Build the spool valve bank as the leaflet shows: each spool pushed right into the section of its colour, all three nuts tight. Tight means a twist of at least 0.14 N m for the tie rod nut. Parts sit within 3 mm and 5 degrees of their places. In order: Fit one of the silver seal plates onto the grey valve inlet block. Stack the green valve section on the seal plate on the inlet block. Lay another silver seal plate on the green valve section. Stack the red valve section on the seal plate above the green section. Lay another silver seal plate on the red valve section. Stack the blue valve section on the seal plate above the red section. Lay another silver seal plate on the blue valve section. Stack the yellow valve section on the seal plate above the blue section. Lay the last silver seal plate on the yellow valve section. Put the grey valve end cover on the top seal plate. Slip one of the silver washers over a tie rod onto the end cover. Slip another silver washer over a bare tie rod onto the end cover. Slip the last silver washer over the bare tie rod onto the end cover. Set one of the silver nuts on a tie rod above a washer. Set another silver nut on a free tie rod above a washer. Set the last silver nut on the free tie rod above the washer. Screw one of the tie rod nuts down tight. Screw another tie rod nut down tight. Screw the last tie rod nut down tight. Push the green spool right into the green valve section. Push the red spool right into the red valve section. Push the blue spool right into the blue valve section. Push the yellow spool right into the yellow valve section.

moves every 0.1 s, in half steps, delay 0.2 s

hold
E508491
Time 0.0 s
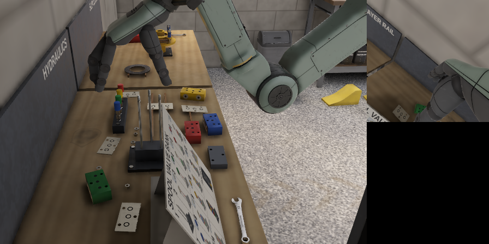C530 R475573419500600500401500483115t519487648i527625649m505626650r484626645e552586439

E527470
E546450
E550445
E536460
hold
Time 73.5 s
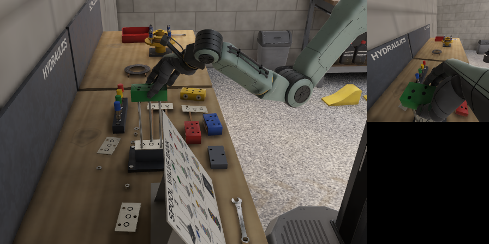C530 R477615501439579498496500600049t520520649i530588650m508589650r487552568e585614501

R504502499
R504504499
R504506499
R502508499
hold
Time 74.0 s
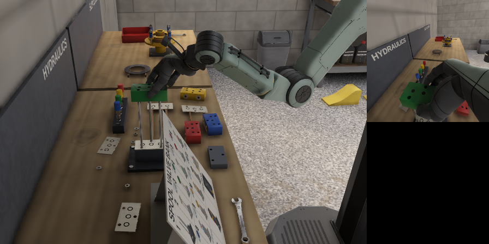C530 R477615501438579498496500600049t520520649i531588650m508589650r487552568e586614501

R502508501t504542487i498479494m499479494
hold
R502508499
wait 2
R502498501500498500500
R502490501
R502490501
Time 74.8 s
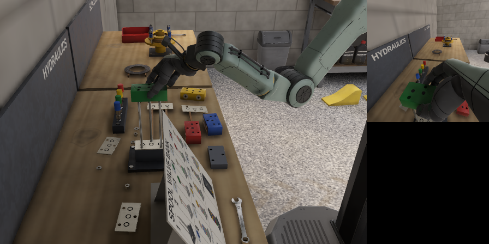C530 R477615501438579498496500600049t521520649i531588650m508589650r487552568e586615501

hold
R504498501
R504504501
R504504499
R504498499
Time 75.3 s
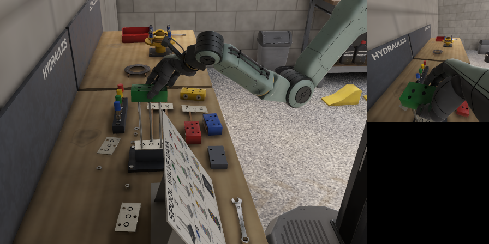C530 R477616501438579497496500600049t520520649i531588650m508589651r487552568e586615501

R504496501
R504496501
hold
hold
hold
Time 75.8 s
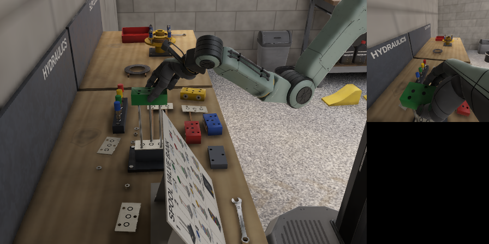C530 R477618501438579497496500600049t519520649i531588650m508589651r487552568e587615502

hold
hold
R506490500
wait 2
R506498500
R506506500
R506518500
R504528501
R504542501
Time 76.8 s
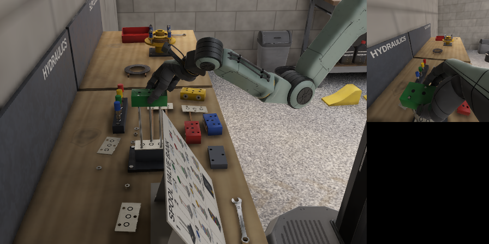C530 R477620501438579497496500600049t520520649i531588650m508589651r487552568e588616502

R504554501
R504562501
R504566501
R504564501
R504564501
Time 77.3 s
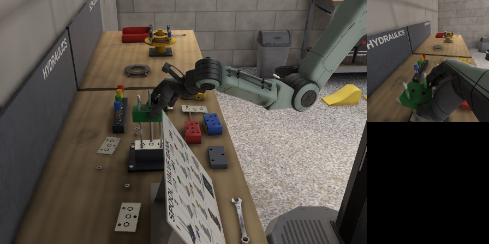C530 R477633501438579497496500600049t520520649i531588650m508588651r487552568e592619503

R504560501
R504554501
R504546501
R504534501
R504518501
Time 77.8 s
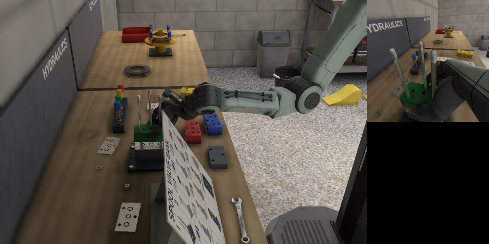C530 R477654501438579497496500600049t520520649i531588650m508588651r487552568e595622505

R504506501
R504496501
hold
hold
R502496499t502522496i499489498m500489497
Rt501500500i500500501m500499500
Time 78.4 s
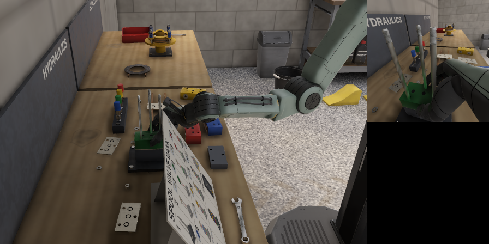C530 R477659501438579497496500600049t520520649i531588650m508588651r487552568e596622505

Rt501500500i500501500m500501500
Rt501500500
Rt500501500i500501500m500501500
R502502501t500500499i500501500
Rt500496500i500505500m500504500r500500501
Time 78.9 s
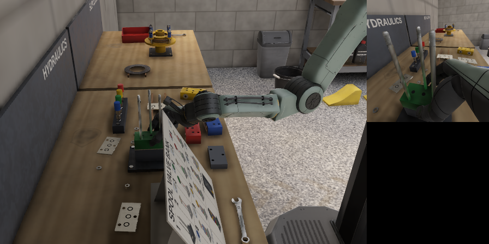C530 R477658501438578497495500600054t520517649i531590650m508590651r487552568e596622505

Rt500495500i500507500m500507499r500498505
Rt500494500i500509500m500509499r500497508
Rt500497500m500506499r500497508
Rt500499500i499502500r500499506
Rt500501500r500500504
R506492500
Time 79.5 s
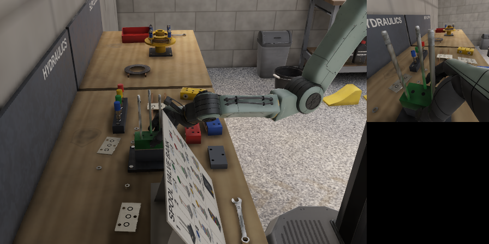C530 R477658501438578497495500600069t520511649i531599650m508600650r487549575e596623505

R515480500t500501500
R524468497m500499500
R533458490
R533458486i500500499
R528466481
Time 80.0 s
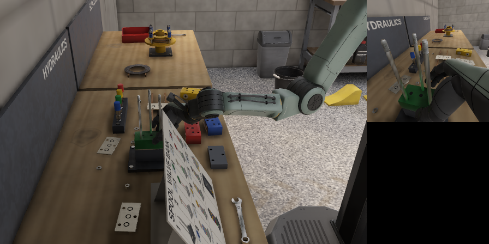C530 R479655501438578497495500600069t520512649i530599651m508600650r487549579e598624506

R518480482
R506492492
hold
hold
hold
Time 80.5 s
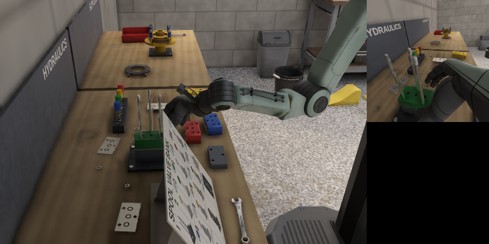C530 R486646497438578497495500600068t520512649i530599650m508600650r487549579e601625505

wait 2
R498502499
hold
R500502500
hold
R500500500
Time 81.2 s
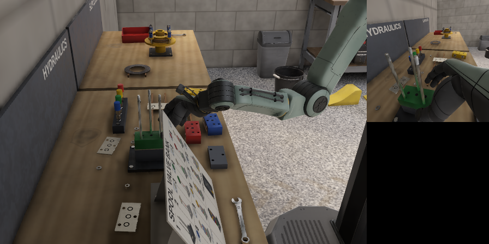C530 R486647497438578497495500600068t520512649i530599650m508600650r487549579e601625505

hold
Rt500498500i499504501m500496499
Rt500491501i497512502m499476488
Rt500482500i493519500m499459466
Rt500479499i492518498m500462449
Rt500484498i493513497m502479460
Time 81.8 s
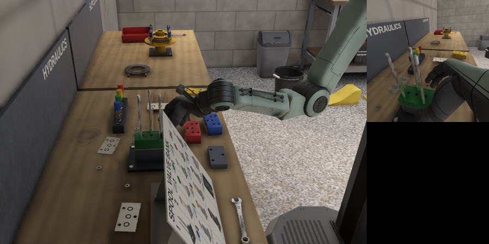C530 R486647497438578497495500600070t519509649i529605651m508591647r487549579e601625505

hold
Rm500498492
Rm500500494
hold
hold
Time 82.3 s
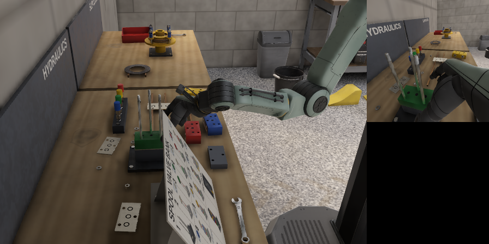C530 R486647497438578497495500600083t519487647i520625648m508552594r487549579e601625505

hold
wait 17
R502502512501490498500t500501501i499493502
R506504525502476493500t500505501i499489501
R510506541502462491500t500508501i500487501
R511508549501452489500t500510501i500489500
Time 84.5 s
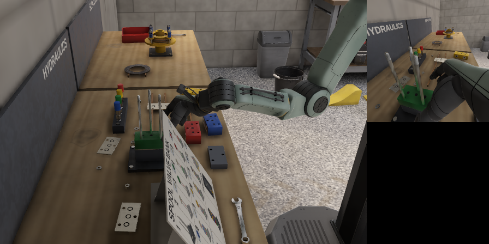C530 R486648498440580494490499599080t519487648i519621649m508552590r487549579e602626506

R510510553505446488500t500510501i500491500
R510508553505446488500i500490498
R512510553505448490500t500505499i500490493
R512510553508450491500t500503498i500494495
R511510551510452491500t500506499i500496492
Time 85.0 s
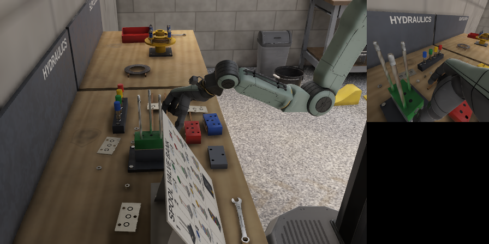C530 R489650510455586474450500586058t519501650i519604649m508552590r487549579e612632519

R513510550510452491500t500508499
R511510551508452493500t500509495
R512510553511450495500t500508492
R514512552511448495500t500505492
R514512552511448495500t500503495i500499500
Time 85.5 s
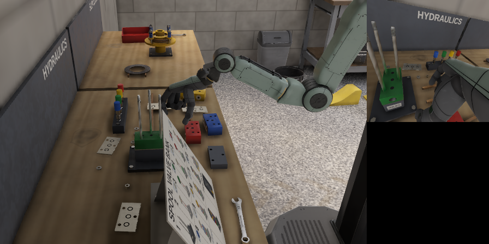C530 R494653525480591465413500550042t520513646i520595639m508552590r487549579e614633528

R514512554513448496500t500499500i500500501
R515512556514446498500t500501498i500500501
R515512558515444500500i500501500
R518514559515442500500i500500499
R518514559515442502500
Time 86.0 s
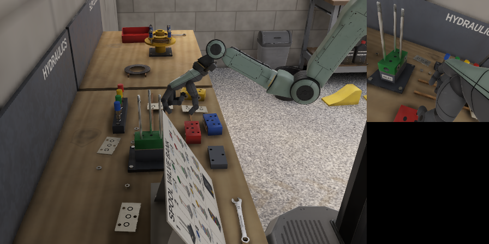C530 R498657539498595470400500506039t520516640i520595640m508552590r487549579e608630537

R518512559514442504500
R520512559514442504500
R522514558514442506500
R522514558512440507500
R522512558511440507500
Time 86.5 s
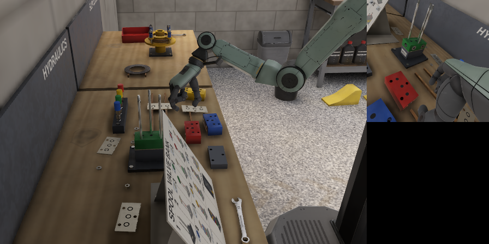C530 R504661557508599487415500447037t520517638i520595639m508552590r487549579e599624548

R522512558509442510500
R522514558510442512500
R523512556508442512500
R523512556506442513500
R521512556506442513500
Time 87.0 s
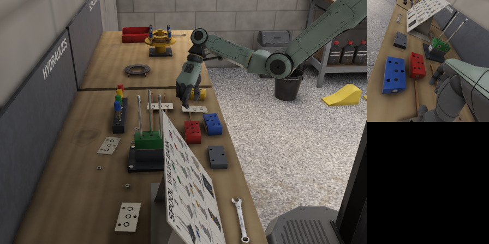C530 R510665574501600500457500410037t520517638i520595639m508552590r487549579e591616559

R519510549503446511500
R516508539503454510500
R513510529502468506500
R508512520501482504500
R506512513501492502500
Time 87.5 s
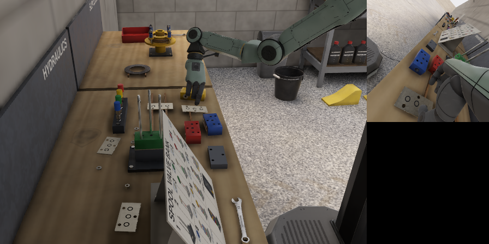C530 R515668588490599500505501400037t520517638i520595639m508552590r487549579e585606568

hold
hold
hold
R500500500
R498508501
R494524502
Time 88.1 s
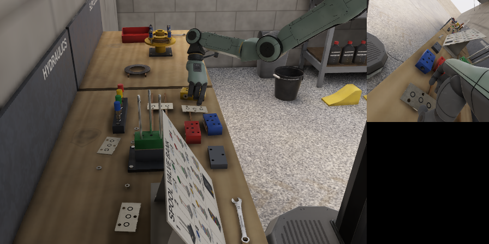C530 R516670590489599500511501401037t520517638i520595639m508552590r487549579e584604571

R492536500
R492538500502500499500
R494536500
R498532501
R498524501
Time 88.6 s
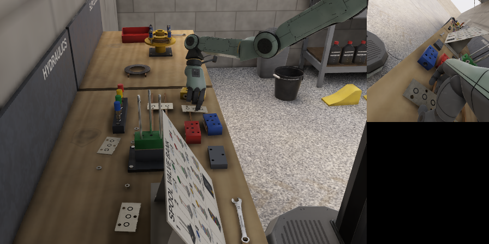C530 R515676590489599500510501401037t520517638i520595639m508552590r487549579e581600572

R498516501
R500518500
Ri500500502
Ri500499502
hold
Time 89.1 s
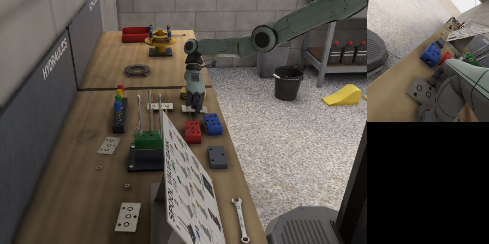C530 R514681590489599500511501401037t520517638i520596638m508552590r487549579e578596574

hold
Rt501504494i501495495
Rt502507491i502494492
Rt502505492
Rt500500502i500499501
R501502502t499507503i501490501m500500498r500500499
Rt500518499i502480497m500499496r500500496
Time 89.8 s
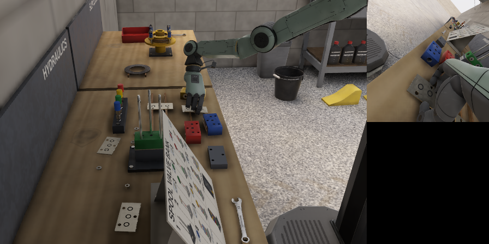C530 R514682590489599500510501401031t522522630i521593631m508552590r487549579e578596574

Rt502526493i504474491
Ri504476492m500500496r500500496
Rt502521493i503480492m500500496r500500497
Rt502516495i503483494m500500496r500500497
Rt502513497i502486496m500500496r500501497
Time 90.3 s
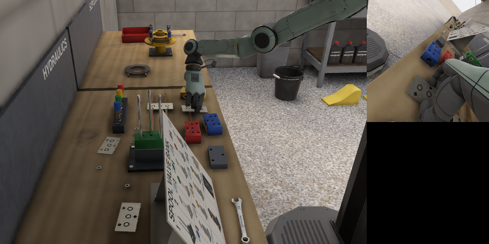C530 R514681590489599501510502401026t520525632i522588632m508552586r487549575e578596574

Rt502509498i502489497
R502508499t501506499i501492498m500501498r500501499
R502500499t501503500i501495499m500501501r500500501
R502486499t501500501i500498500m500501502r500500502
R500468500t501500500m500500504r500499503
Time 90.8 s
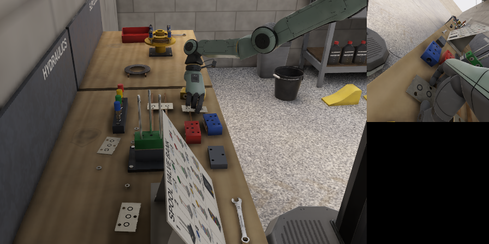C530 R514681590489599501511502401026t521525631i522588632m508552580r487550571e579597573

R499452498r500499503
R500446494m500500503
R493456483
R482470468
R477478459
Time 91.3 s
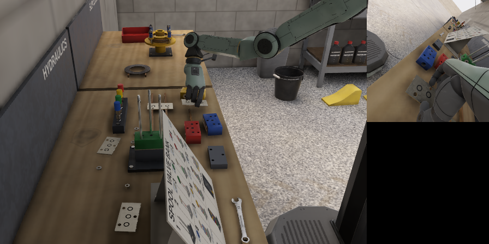C530 R514674590489599501510502401028t521523632i522588632m508553584r487549575e582602571

R479482458
R487486471
R495492489
R499498498
R500500500
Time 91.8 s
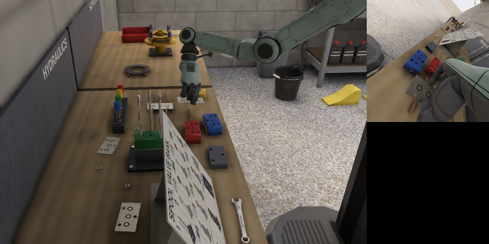C530 R509666580489599501511502401028t521523632i522588632m508553585r487549575e580604566

hold
B502500499
B509500496
B519500491
B530500485
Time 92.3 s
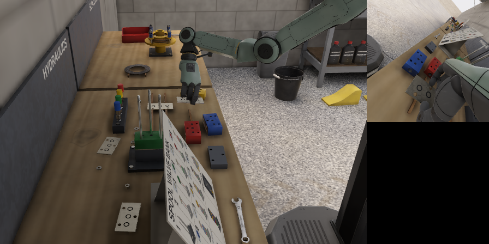C530 R509666580489599500510502401028t521523632i522588632m508553585r487549575e580604566

R494504502499500498500 B538499481
B545499478
B551499477
B555499474
R500500500 B558498472
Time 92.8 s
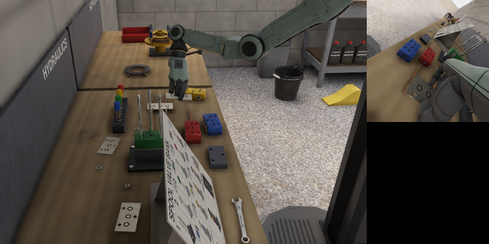C530 R497666589489599501505502400028t521523632i522588632m508553585r487549575e565603572

B558498472
B557499474
B554499476
B549499476
B542499479
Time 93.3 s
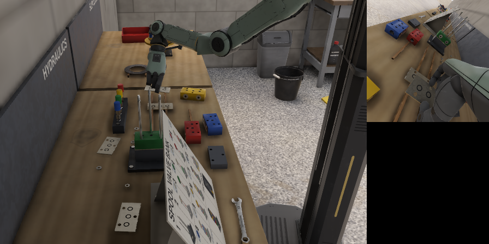C530 R470666610490599502494501400028t521523632i522588632m508553585r487549575e539603584

B534499484
B526499488
R502496496 B516500493
B506500498
hold
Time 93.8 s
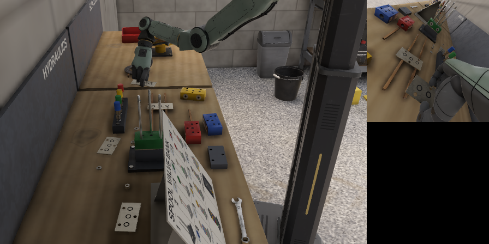C530 R455666625490599503487501401028t521523632i522588632m508553585r487549575e521603594

hold
R501498502
hold
hold
hold
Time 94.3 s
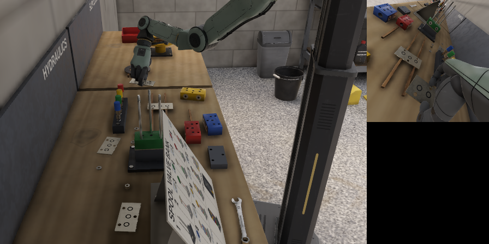C530 R455666625490599503486501401028t521523632i522588632m508553585r487549575e520603594

hold
hold
hold
E502500
E518500
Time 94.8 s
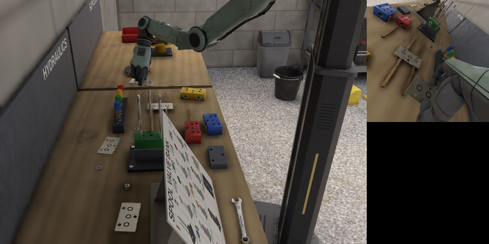C530 R454666625490599503486501401028t521523632i522588632m508553585r487549575e520603594

E548500
E581500
E607500
E618500
E611500
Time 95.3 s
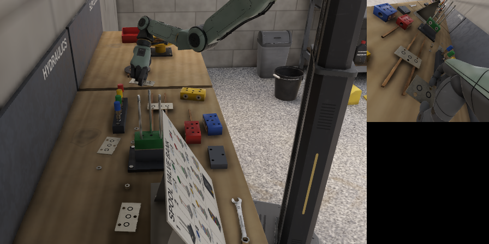C530 R454666625490599503486501401028t521523632i522588632m508553585r487549575e520603594

E587500
E552500
hold
hold
hold
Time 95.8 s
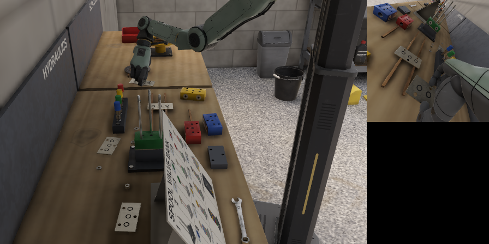C530 R454666625490599503486501401028t521523632i522588632m508553585r487549575e520603594

hold
hold
hold
R492498498500512500500
R480496496500526498500
R461494490498540498500
